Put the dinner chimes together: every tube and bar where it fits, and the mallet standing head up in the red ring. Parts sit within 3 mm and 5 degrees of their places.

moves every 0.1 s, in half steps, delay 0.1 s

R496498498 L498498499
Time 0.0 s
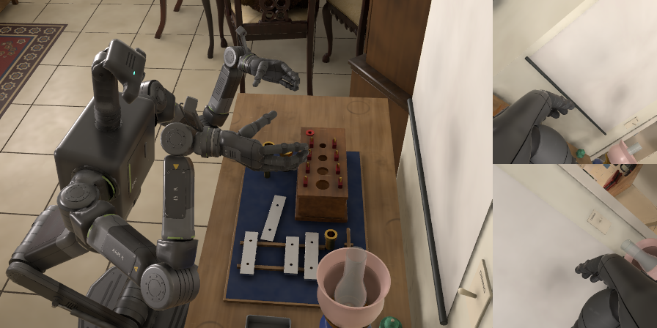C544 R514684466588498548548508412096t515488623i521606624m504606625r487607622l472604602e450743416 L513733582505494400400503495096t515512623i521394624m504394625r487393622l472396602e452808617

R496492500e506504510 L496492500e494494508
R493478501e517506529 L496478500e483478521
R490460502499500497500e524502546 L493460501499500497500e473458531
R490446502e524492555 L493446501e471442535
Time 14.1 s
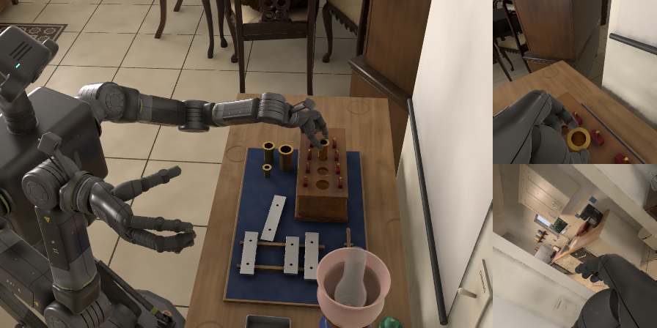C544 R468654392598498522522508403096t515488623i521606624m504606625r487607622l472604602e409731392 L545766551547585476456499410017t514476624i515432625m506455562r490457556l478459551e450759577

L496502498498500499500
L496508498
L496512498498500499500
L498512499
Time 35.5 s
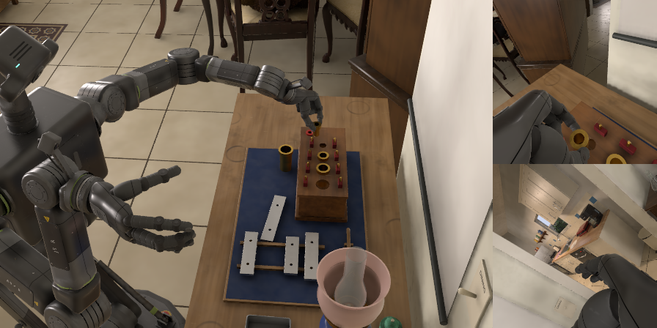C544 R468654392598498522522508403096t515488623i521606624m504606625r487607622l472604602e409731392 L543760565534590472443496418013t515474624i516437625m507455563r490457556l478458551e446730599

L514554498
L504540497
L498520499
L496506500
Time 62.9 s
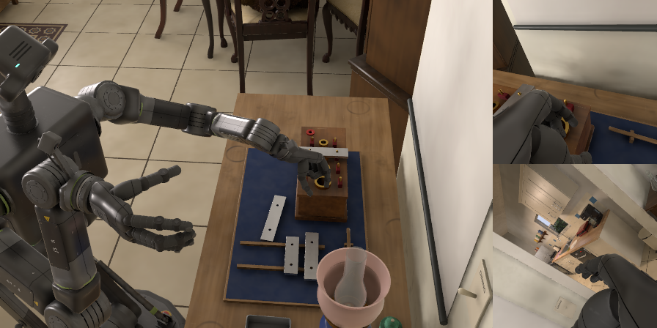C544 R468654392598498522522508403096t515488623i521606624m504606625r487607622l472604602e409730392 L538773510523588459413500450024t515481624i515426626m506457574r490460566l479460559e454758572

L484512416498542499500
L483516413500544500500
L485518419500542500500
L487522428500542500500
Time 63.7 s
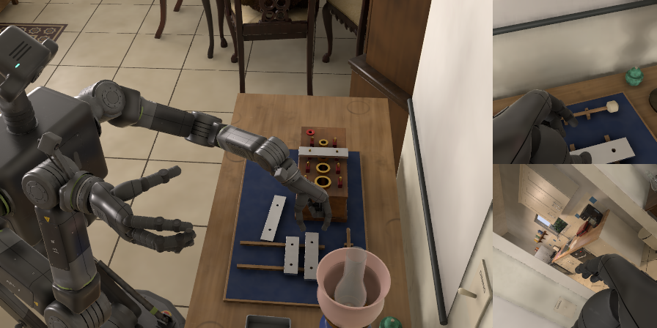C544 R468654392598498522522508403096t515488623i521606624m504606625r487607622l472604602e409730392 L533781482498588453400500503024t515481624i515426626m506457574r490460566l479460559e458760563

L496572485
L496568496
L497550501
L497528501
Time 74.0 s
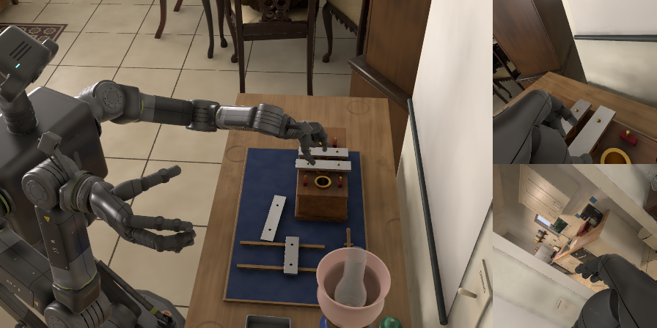C544 R468654392598498522522508403096t515488623i521606624m504606625r487607622l472604602e409730392 L540764535531594486435511425028t515483624i515424625m506456574r490460566l478461560e457754573

L459504475510540507500e483486538
L454506472511540505500
L448510470512540508500m500500501
L445512466512540508500
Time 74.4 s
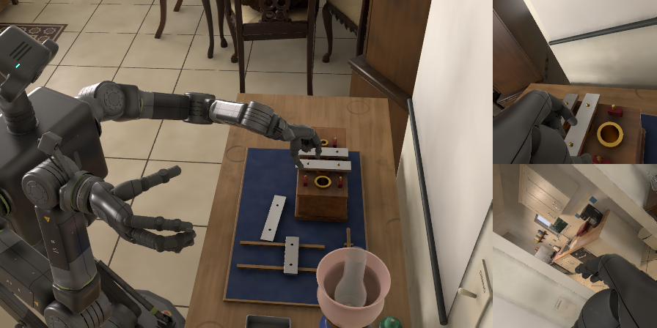C544 R468654392598498522522508403096t515488623i521606624m504606625r487607622l472604602e410731392 L532765530523596486417512445028t515483624i515424625m506456574r490460566l478461560e454752580

L449512468510540507500
L453514470510540507500
L458514472510542507500
L460516473512542508500
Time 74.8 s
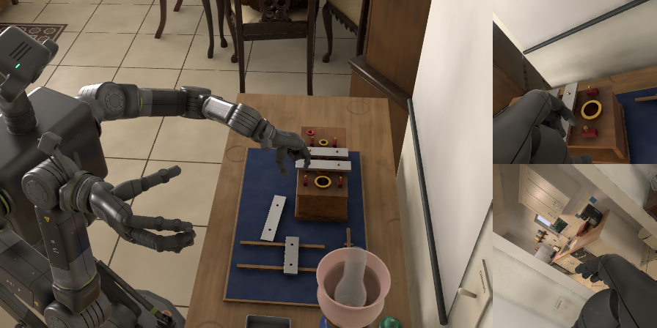C544 R468654392598498522522508403096t515488623i521606624m504606625r487607622l472604602e410731392 L523768524515598488405511470028t515483624i515424625m506456575r490460566l478461560e451750585

L462518477512540508500
L464518478512540508500
L468518479510540507500
L471520481510540507500
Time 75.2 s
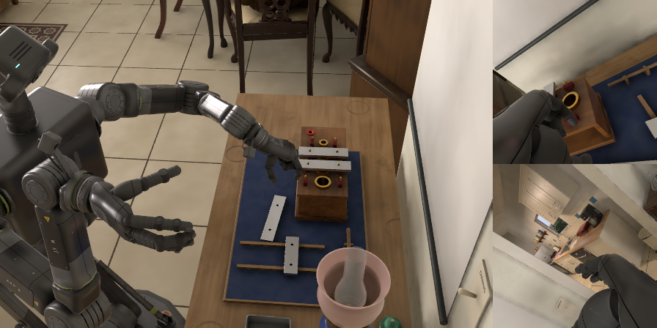C544 R468654392598498522522508403096t515488623i521606624m504606625r487607622l472604602e410731392 L516772520507599493400507497028t515483624i515424625m506456575r490460566l478461560e449748588

L473524482510538507500
L475532483510534507500
L477550484507524504500
L479576487504512502500
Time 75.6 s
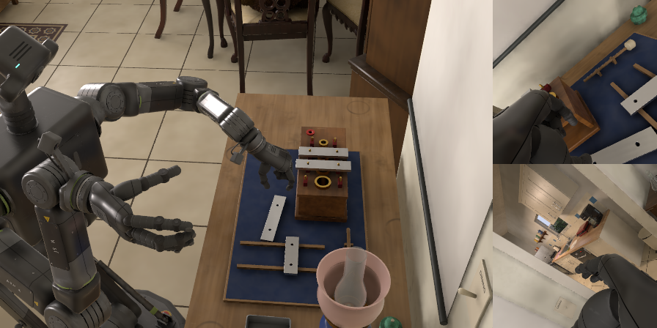C544 R468654392598498522522508403096t515488623i521606624m504606625r487607622l472604602e410731392 L510777517501600499403502522028t515483624i515424625m506456575r490460566l478461560e448747590

L486592493
L493590496
L496574498
L498552499
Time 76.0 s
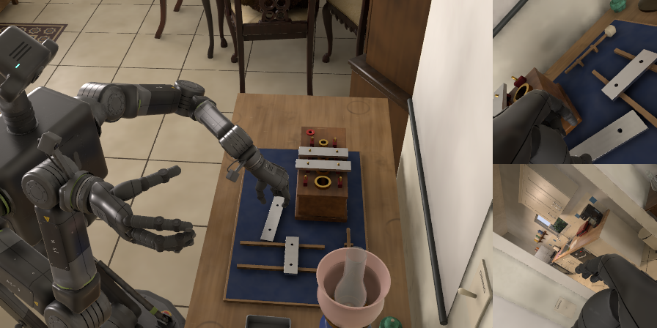C544 R468654392598498522522508403096t515488623i521606624m504606625r487607622l472604602e410731392 L508792515500600500404500528028t515483624i515424625m506456575r490460566l478461560e444752590

L498528499
hold
hold
hold
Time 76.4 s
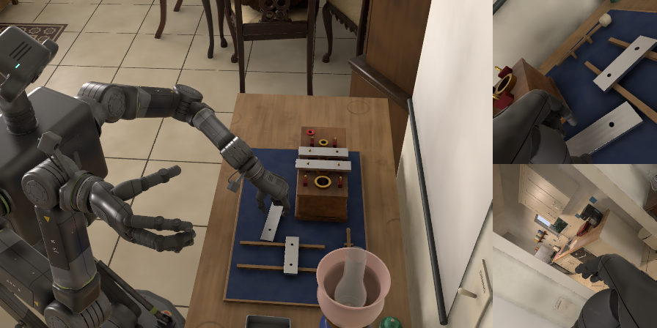C544 R468654392598498522522508403096t515488623i521606624m504606625r487607622l472604602e410730392 L508800515500600500404500527028t515483624i515424625m506456575r490460566l478461560e442755589

L496508498
L496518498
L496526500
L497524501
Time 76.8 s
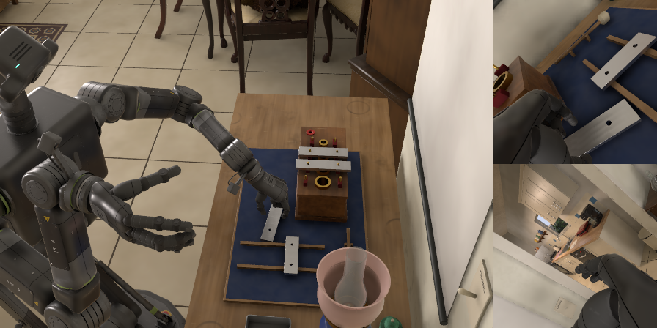C544 R468654392598498522522508403096t515488623i521606624m504606625r487607622l472604602e410731392 L508802515500600500404500527028t515483624i515424625m506456575r490460566l478461560e442755589

L497516501
L498506499
hold
Lt500495500i500505500
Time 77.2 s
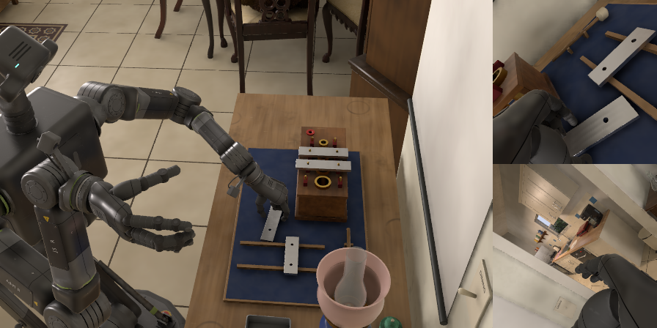C544 R468654392598498522522508403096t515488623i521606624m504606625r487607622l472604602e410730392 L508805515501600500404501527028t515483624i515424625m506456575r490460566l478461560e441757589

hold
Li500505500
Lt500495500i500505500
Lt500495500i500506500
Lt500495500i500506500
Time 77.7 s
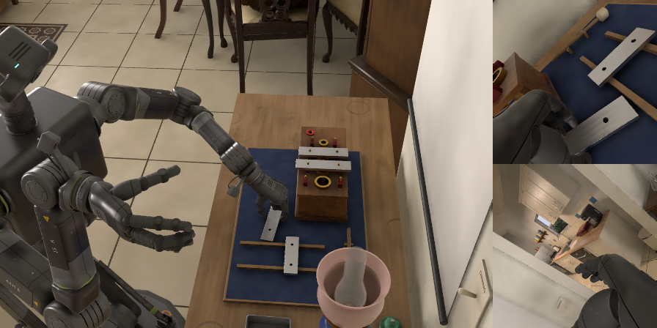C544 R468654392598498522522508403096t515488623i521606624m504606625r487607622l472604602e410731393 L508805515500600500404500527024t515481625i515427626m506456575r490460566l478461560e441757589

L498504499500500500500t500494500i500502500
Lt500494500
Lt501494499i501507499m500500499
Lt502489497i502513497m500500497r500500497l501499498
Lt502484496i502518495
Lm500500497r500500497l501499497
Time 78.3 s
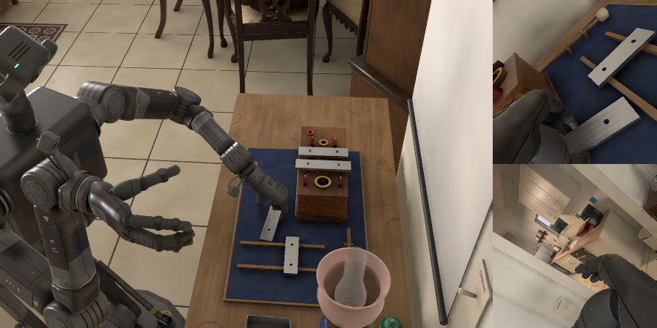C544 R468654393598498522522508403096t515488623i521606624m504606625r487607622l472604602e410731393 L508805515501600500404501527019t515478625i515431626m506456573r490460565l478461559e441757589

Lm500500497r500500497
Li502515496m500500497l501500498
L497498501m500500497r500500497l500500498
L497488501
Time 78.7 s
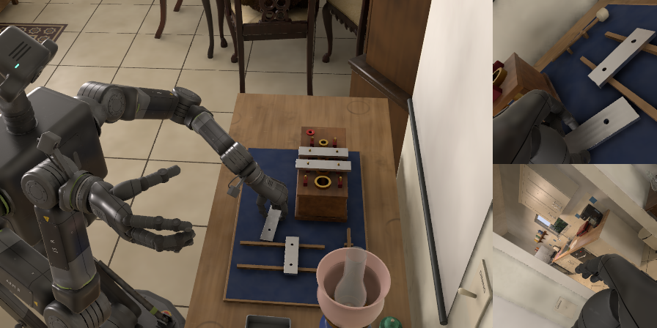C544 R468654392598498522522508403096t515488623i521606624m504606625r487607622l472604602e410731392 L508805515501600500404501527018t515478624i515432625m507456569r490460561l479460556e441757588

L497470501m500500497r500499497l500500498
L498448499e513474509
L498440499m500500497r500499497l500499498
L497450496
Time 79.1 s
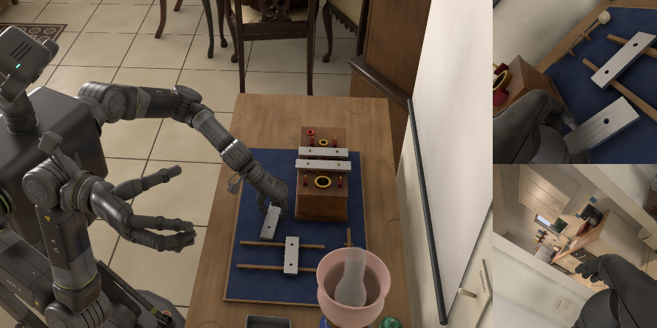C544 R468654393598498522522508403096t515488623i521606624m504606625r487607622l472604602e410730392 L508801515500600500404500527018t515478624i515432625m507456566r490459558l478460554e442755589

L498468499
Lm500499498r500499499l500499498
hold
hold
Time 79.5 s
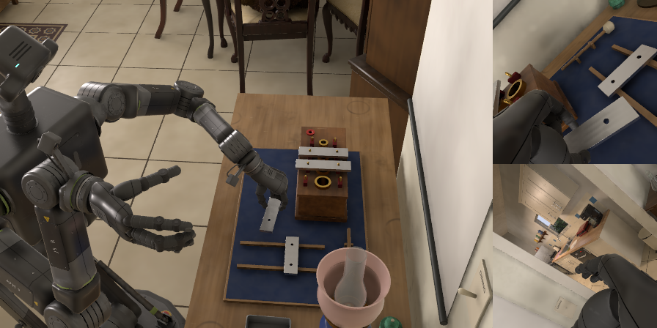C544 R468654392598498522522508403096t515488623i521606624m504606625r487607622l472604602e409731392 L508794515501600500404501527019t515478624i515432625m507456564r490458556l478459552e444752590

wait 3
L496498498
hold
hold
L498486499500504500500
L498474499500512500500
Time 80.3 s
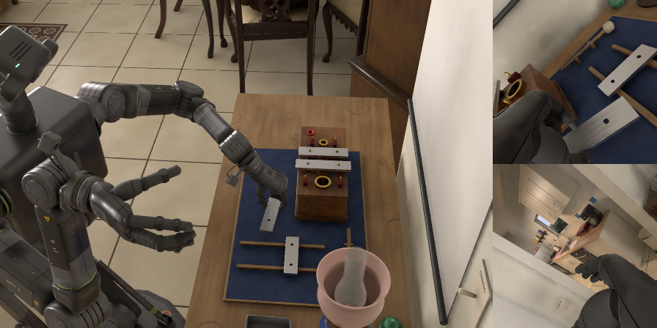C544 R468654392598498522522508403096t515488623i521606624m504606625r487607622l472604602e409731392 L508794515500600500404500527019t515478624i515432625m507455563r490458556l478458551e444752590

L498450499500522500500
L497434501500532500500
L498416499498538499500
L498412499500542500500
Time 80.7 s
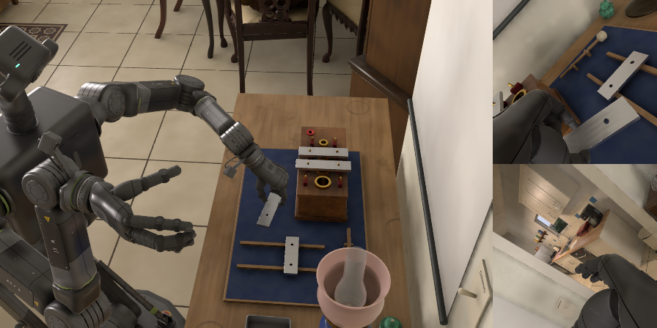C544 R468654392598498522522508403096t515488623i521606624m504606625r487607622l472604602e409731392 L508787515500600500408500539019t515478624i515432625m507455563r490458556l478458551e445746593

L500410500500542500500t500484496r500499500
L506414501500542500500
L511422501500542500500
L516432504500544500500
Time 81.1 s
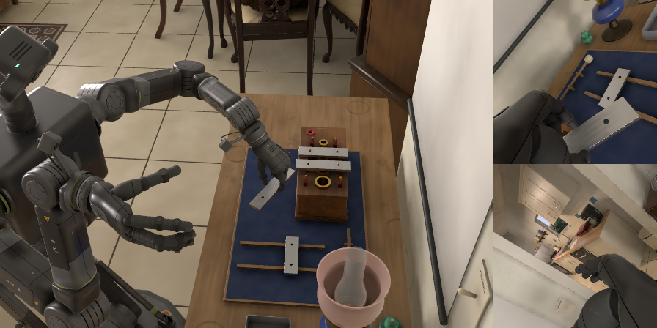C544 R468654392598498522522508403096t515488623i521606624m504606625r487607622l472604602e409731392 L508771515500600500422500563019t514477624i515432625m507455563r490457556l478458550e447736596

L521442504500544500500
L526452506500544500500
L533464505500544500500
L537474507500544500500
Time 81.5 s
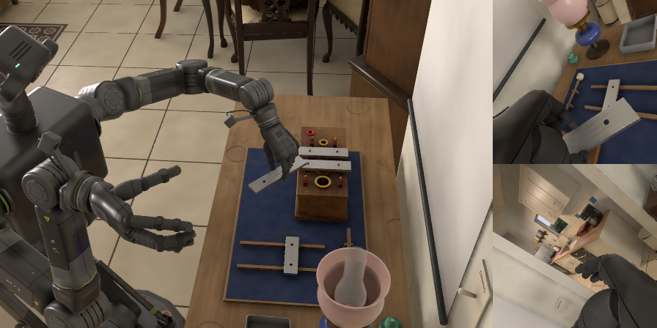C544 R468654392598498522522508403096t515488623i521606624m504606625r487607622l472604602e409731392 L512760516500600500442500582019t514477624i515432625m507455563r490457556l478458550e451734593

L543486508500542500500
L548496511500542500500
L556506513501542498500
L563516513501542498500
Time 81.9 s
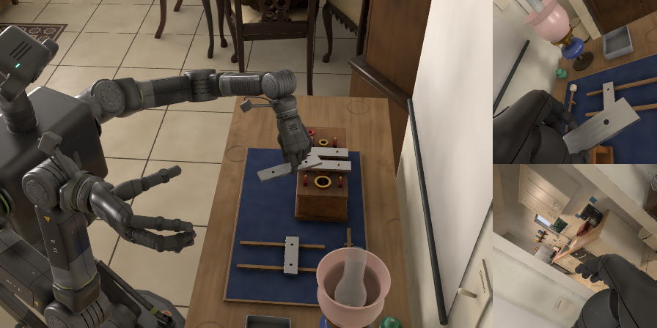C544 R468654392598498522522508403096t515488623i521606624m504606625r487607622l472604602e409731392 L521757518500600499467500595019t514477624i515432625m507455563r490457556l478458550e458737585

L573524514501542498500
L579530517501540498500
L572530516501540498500
L558528513501538498500
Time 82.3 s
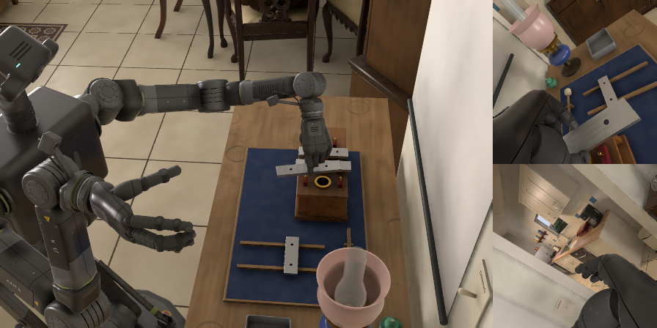C544 R468654392598498522522508403096t515488623i521606624m504606625r487607622l472604602e409730392 L534762521500600499494501600019t514477624i515432625m507455563r490457556l478458550e468737570

L534526508501528498500
L513524504
L501516503
hold
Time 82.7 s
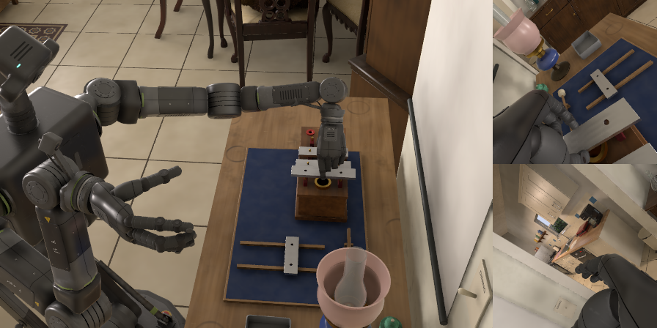C544 R468654392598498522522508403096t515488623i521606624m504606625r487607622l472604602e409730392 L543768522500600499513501599019t514477624i515432625m507455563r490457556l478458550e475731557

hold
hold
hold
L496496498
